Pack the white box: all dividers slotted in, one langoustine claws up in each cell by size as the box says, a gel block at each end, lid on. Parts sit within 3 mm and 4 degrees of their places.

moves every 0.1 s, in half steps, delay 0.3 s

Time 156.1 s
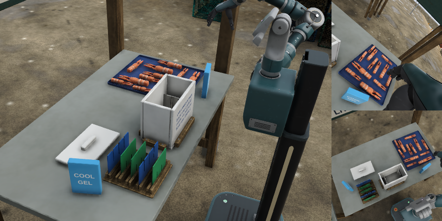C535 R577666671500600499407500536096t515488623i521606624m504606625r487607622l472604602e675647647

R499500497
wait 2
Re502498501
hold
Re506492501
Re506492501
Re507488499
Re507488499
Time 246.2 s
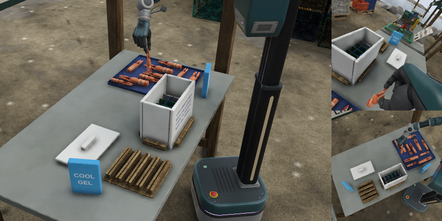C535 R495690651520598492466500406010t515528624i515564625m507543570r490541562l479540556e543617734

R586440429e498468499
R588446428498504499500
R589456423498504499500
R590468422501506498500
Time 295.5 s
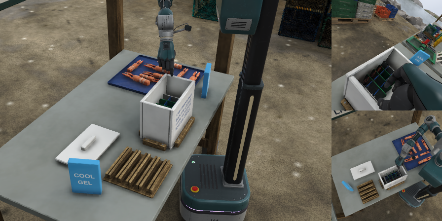C535 R518702622515599500498500400014t515526625i515567626m506543574r490540566l478539560e516636726

R505518622501462503500
R513524620500462504500
R519530618500462504500
R527536616500464504500e569486541
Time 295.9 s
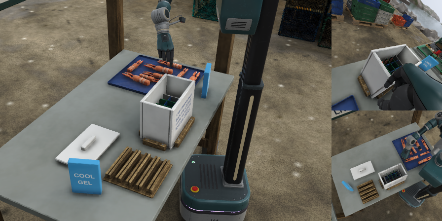C535 R518704647511599502522500402014t515526625i515567626m506543574r490540566l478539560e531630741

R533542613500464504500
R541548608500464504500
R548554602500464504500
R551558597498464503500
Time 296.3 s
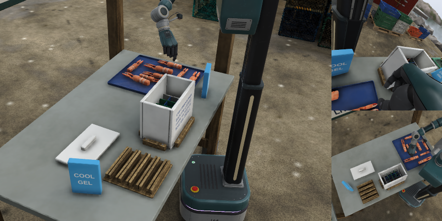C535 R523712674507600503548500412014t515526625i515567626m506543574r490540566l478539560e545627750

R555560595498464503500
R556562593498466503500
R557562594498466503500
R557562594498466503500
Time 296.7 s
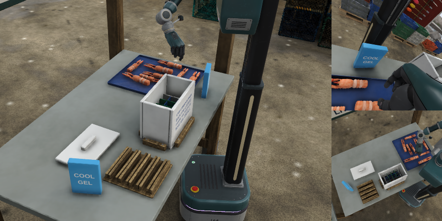C535 R532722692504600503566499424014t515526625i515567626m506543574r490540566l478539560e556627754

R558562592498466503500e524496506
R553562585498468503500e512502502
R544566573498472503500e501512498
R532562550499480502500e490520494
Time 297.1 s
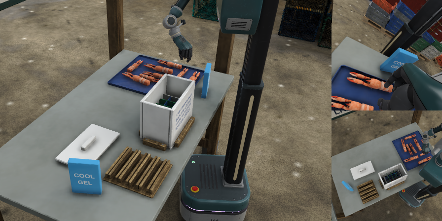C535 R544735711502600501581500442014t515526625i515567626m506543574r490540566l478539560e562627755

R518548526
R506530506
hold
hold
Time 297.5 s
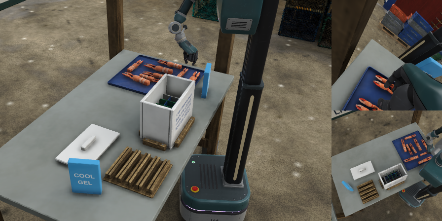C535 R550747722500600500589500454014t515526625i515567626m506543574r490540566l478539560e561630755

R501498498
hold
R500500500i500501500
R497508510
R493518521499498502500
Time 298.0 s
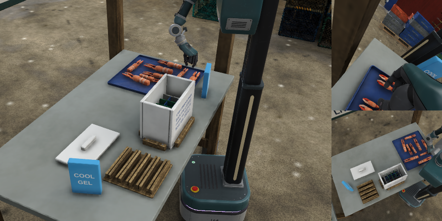C535 R550749723500600500589500454014t515526625i515567626m506543574r490540566l478539560e560631754

R488534534
R485546540500498500500
R489546528
R496536511
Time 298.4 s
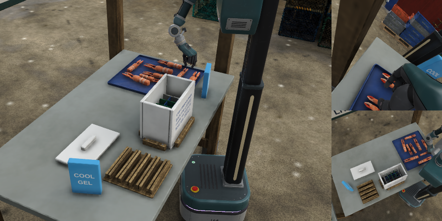C535 R549752727500600500589500455015t515526625i515568626m506543574r490540566l478539560e559633753

R501520498
hold
hold
R501502498t499500499
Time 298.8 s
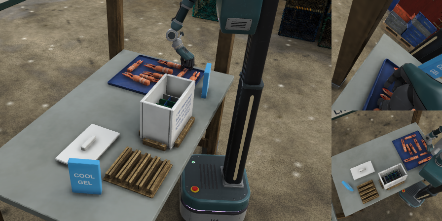C535 R547760731500600500589500455015t516526625i515568626m506543574r490540566l478539560e555638751

hold
Rt499506500i500494500
Rt500504500
Rt500504500
Rt500502499i500495498r500500499
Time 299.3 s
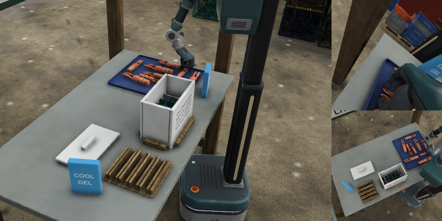C535 R547760731500600500589500455013t515527624i515567626m506543574r490540566l478539560e555639751

Rt500503499m500500498r500500498l501501498
Rt500505499i501494499m500500497r500500497
R499486497499500502500t500504499m500500497r500500497l501500497
R500462496495500504500m500500497l500500498
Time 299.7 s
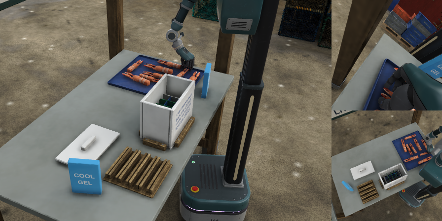C535 R547760731501600500589499455010t515529624i515565625m507543573r490540565l479539558e555639751

R498434487493500505500r500501498
R492412477490500506500
R485406462490498506500
R477412451490498506500
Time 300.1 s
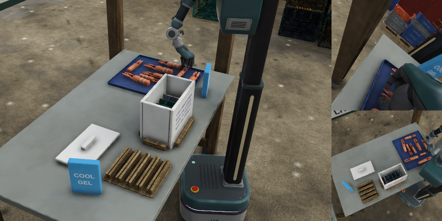C535 R547753730499600497589500455010t515529624i515564626m507543570r490540562l479540556e559634753

R476428445488500505500
R477448451488500505500
R481468455
R482482458496500503500e483498497
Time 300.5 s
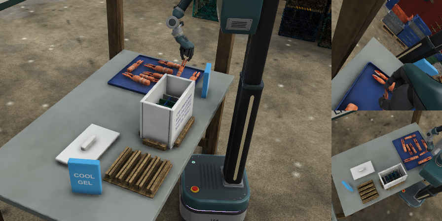C535 R542736721495599490590500456010t515529624i515564626m507543569r490541561l479540556e566625756

R486490464
R490492476
R495488481504500497500
R491476475507500495500
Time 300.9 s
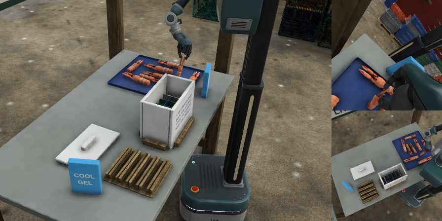C535 R538732712493599486590500456010t515529624i515564626m507543569r490541561l479540556e564625756

R482462458517500491500
R472450439529502484500
R466430426539506480500
R462404421542512478500
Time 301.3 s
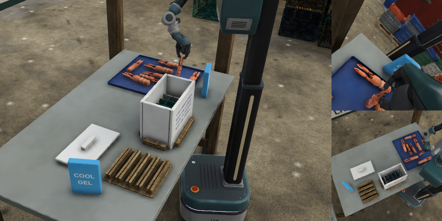C535 R536727708496600491590500456010t515529624i515564626m507543569r490541561l479540556e561625755

R461396423533520482500
R462408424518528489500e445486479
R462422424505536496500e464480487
R460426420501540498500
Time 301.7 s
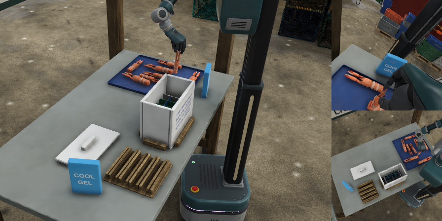C535 R528710694510598517586500449010t515529624i515564626m507543569r490541561l479540556e545626750

R458424415500542500500
R458424408500542500500
R462426403500542500500
R469430400498542499500e459480475
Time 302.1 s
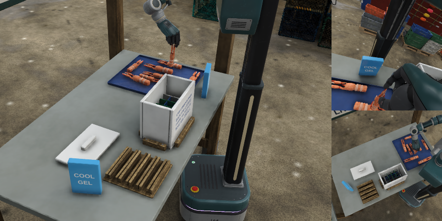C535 R519693676516597515567500426010t515529624i515564626m507543569r490541561l479540556e538623747

R476436395498544499500
R485446391500546500500
R495456385500546500500
R505462381499546502500e453482460
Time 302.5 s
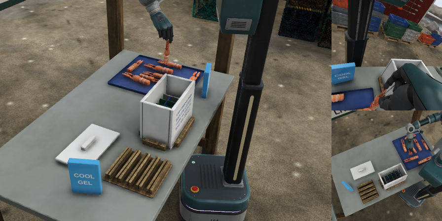C535 R513681658520597510546500411010t515529624i515564626m507543569r490541561l479540556e529619742

R513472379499546502500e450480454
R520480378499544502500e444472444
R527488378498542499500
R533494376500542500500t501504500l500500499
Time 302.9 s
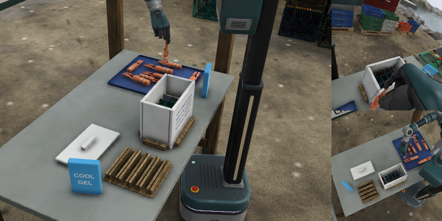C535 R513673635522597504516501401010t515529624i515564626m507543569r490541561l479540556e519616733

R534498377499542502500
R534502377499540502500
R531504380497536501500
R519506380497532501500
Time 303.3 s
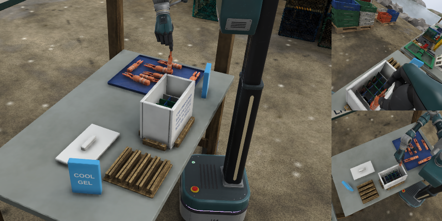C535 R518671610523597498487501401010t515529625i515564626m507543569r490541561l478540555e506610716

R506510387499526502500
R497512395499520502500
R490512412500512500500
R488512431500506500500
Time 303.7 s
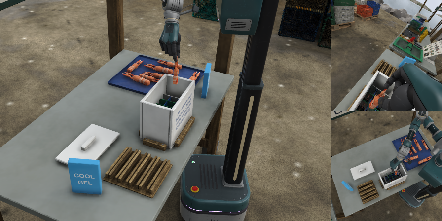C535 R522672586522597492466500406010t515529625i515564626m507543569r490541561l478540555e496613692

R488508452499504502500
R492506473499502502500
R496502486
hold
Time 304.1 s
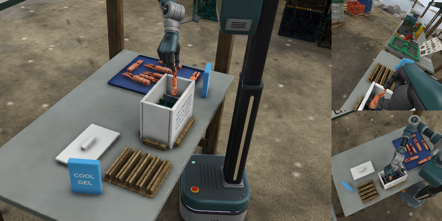C535 R519674571521597491461500408010t515529625i515564626m507543569r490541561l478540555e494616678

hold
hold
hold
hold
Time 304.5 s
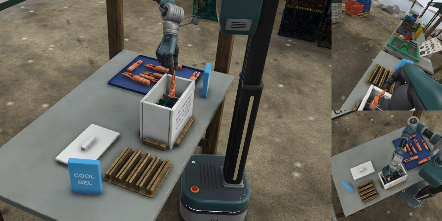C535 R519675570521597491461500408010t515529625i515564626m507543569r490541561l478540555e494617676

hold
hold
hold
hold
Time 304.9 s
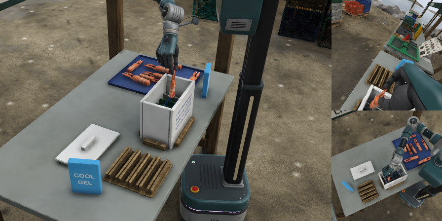C535 R519675570521597491461500408010t515529625i515564626m507543569r490541561l478540555e494617676

R503502499
R504508497498500499500
R504516497
R502524497498500499500
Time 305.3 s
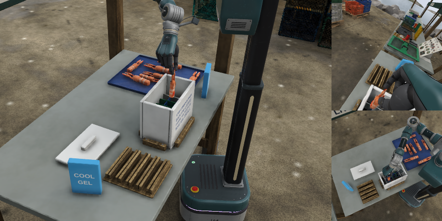C535 R519675570521597491461500408010t515529625i515564626m507543569r490541561l478540555e494617676

R502532497498500499500
R504544497e503528499
R504554497498500499500e504530497
R504562497e505540498
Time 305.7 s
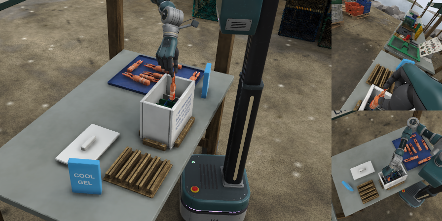C535 R519679569522597490461499408010t515529625i515564626m507543569r490541561l478540555e494621676

R502570497
R501576498
R501580498
R503580499
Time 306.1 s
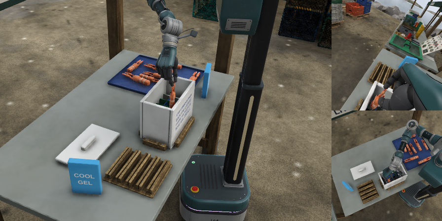C535 R519691569522597489461499408010t515529625i515564626m507543569r490541561l478540555e495629676

R503582499500502500500e515550494
R501578498e516546493
R501574498
R501566498500500500500
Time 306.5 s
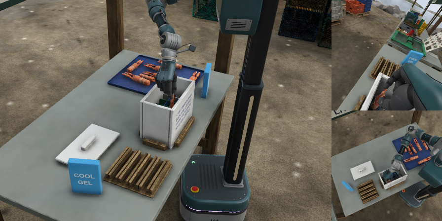C535 R519707569522597489461499408010t515529625i515564626m507543569r490541561l478540555e498640675

R502558501
R500548500
R502540501
R501528498
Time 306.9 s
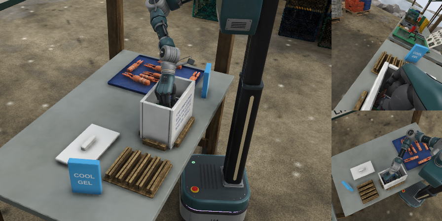C535 R519722569523597489461499408010t515529625i515564626m507543569r490541561l478540555e502648674

R503520499
R501510498
hold
R501500498
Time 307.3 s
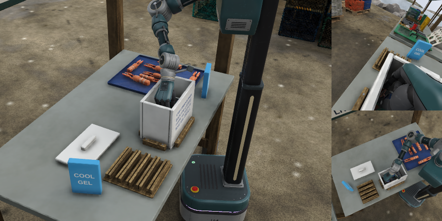C535 R519728569523597489461499408010t515529625i515564626m507543569r490541561l478540555e504652674

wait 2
Rt500503499i500498499
Rt499500500i500499500
Rt500499500i500501500
Rt500498500i500502500
Rt500498500i500502500
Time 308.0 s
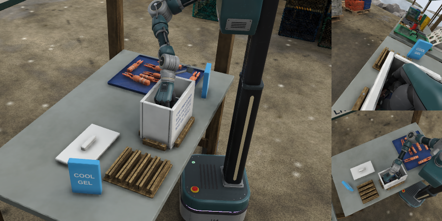C535 R519728569523597489461499408011t515528625i515564626m507543569r490541561l478540555e504653674

Rt500497500i500503500
Rt500498500m500500502r500500501l500500501
Rt500500499r500500502l500500502
Rm500500502r500499503l501499503
Rt500501500i499499500m500500502r500499503
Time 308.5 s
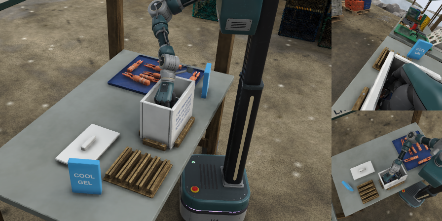C535 R519728569523597489461499408016t515525625i516568626m507543570r490541561l478540555e504653674

R503494499m500500502r500500502l500500502
R503482499m500500502r500500502
R502460501l500500501
R500436500e479456504
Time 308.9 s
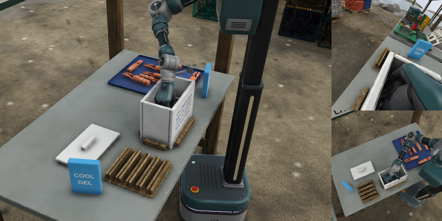C535 R519728569523597489461499408015t515526625i515568626m507543572r490540565l479539558e504653674

R491424509e474440513
R476426523501500498500
R458434538
R450440545500500496500
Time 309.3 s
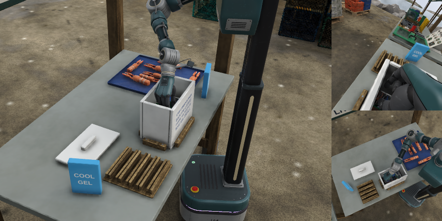C535 R518717569522597489460498408014t515526625i515567626m507543573r490540566l479539559e500645675

R454450541
R466466532499498497500
R481480517e495464513
Re496478503
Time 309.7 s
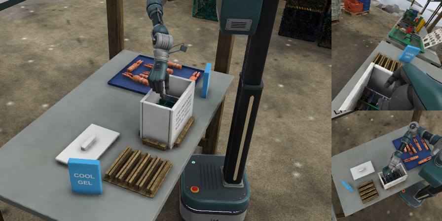C535 R508704579525596489460500408014t515526625i515567626m507543573r490540566l479539559e497632684

hold
hold
hold
R506500510
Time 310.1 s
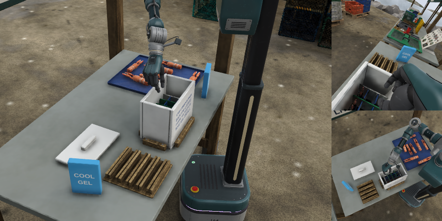C535 R506702580525596489461499408014t515526625i515567626m507543573r490540566l479539559e496627686

R510502519
R510502526500502500500
R512502523
R507500516
hold
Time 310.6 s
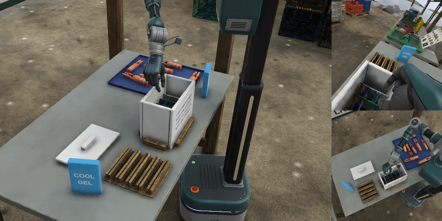C535 R507703583525596489461499408014t515526625i515567626m507543573r490540566l479539559e497627689

hold
hold
B499502497
B497507487
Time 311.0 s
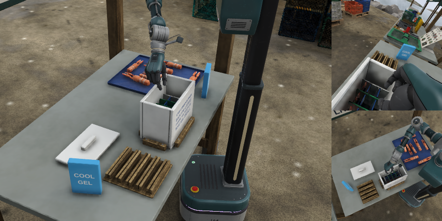C535 R508703586525596488460499408014t515526625i515567626m507543573r490540566l479539559e497628691

B493515472
B490524457
B487532444
B486538434
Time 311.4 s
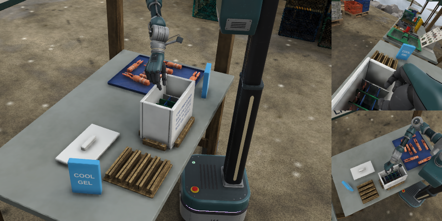C535 R508703586525596488458499409014t515526625i515567626m507543573r490540566l479539559e500628692

B485541427
B484544422
B484544421
B484544422
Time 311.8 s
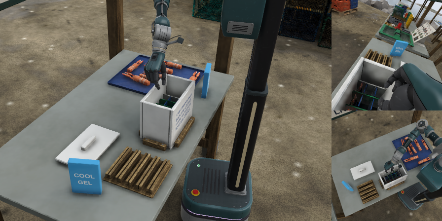C535 R506703587523596484444499417014t515526625i515567626m507543573r490540566l479539559e517628692

R502500497 B485540427
B486536435
B489530445
B491524458
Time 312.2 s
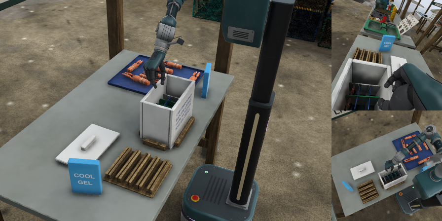C535 R504703589519596480427499431014t515526625i515567626m507543573r490540566l479539559e537628690

B494515472
B497507487
hold
hold
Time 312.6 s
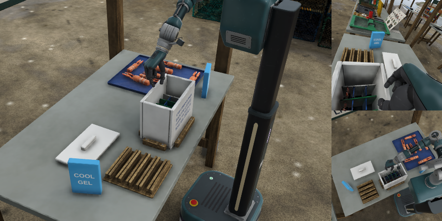C535 R502703590516596477418500443014t515526625i515567626m507543573r490540566l479539559e549628686

hold
hold
hold
hold
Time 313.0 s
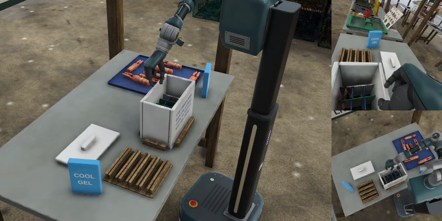C535 R502703591515596477418499443014t515526625i515567626m507543573r490540566l479539559e549628686

hold
hold
hold
hold
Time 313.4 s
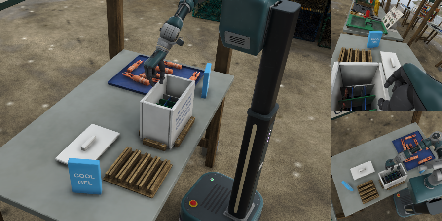C535 R502703591515596477417499444014t515526625i515567626m507543573r490540566l479539559e549628686

Re499500502
hold
R502498497e499502502
Re499502502
Re499504502
Re499504502
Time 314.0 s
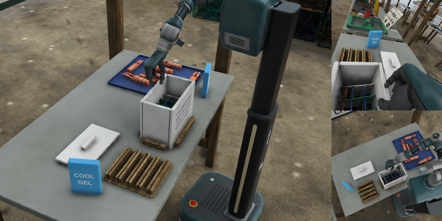C535 R502703591515596477417499444014t515526625i515567626m507543573r490540566l479539559e549628686

Re500506504
Re500508504
Re500506504
Re499506502
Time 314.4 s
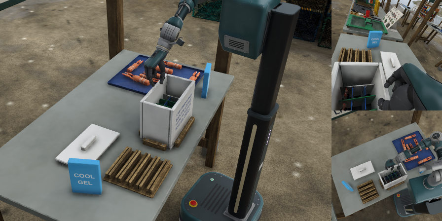C535 R502703591515596477417499444014t515526625i515567626m507543573r490540566l479539559e549629687

Re502508505
R502498497e501508503
Re501508503
Re503512504
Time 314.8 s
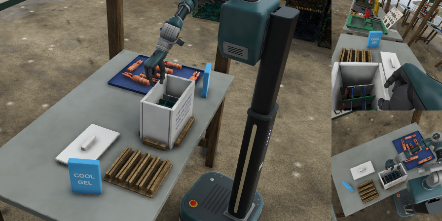C535 R502703591515596477417499444014t515526625i515567626m507543573r490540566l479539559e549631687

Re503512504
Re503504502
Re504506500
Re506512501
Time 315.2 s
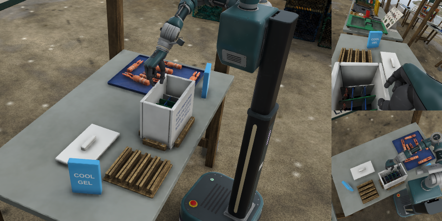C535 R502702591515596477417499444014t515526625i515567626m507543573r490540566l479539559e549633688

Re508514502
Re506516501
R502500497e506518501
Re508518502
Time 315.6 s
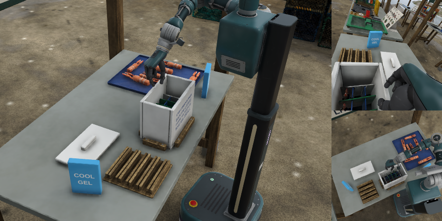C535 R502702591515596477417499444014t515526625i515567626m507543573r490540566l479539559e550635688

Re508520502
Re508522502
Re508522502
R502500497e508522502
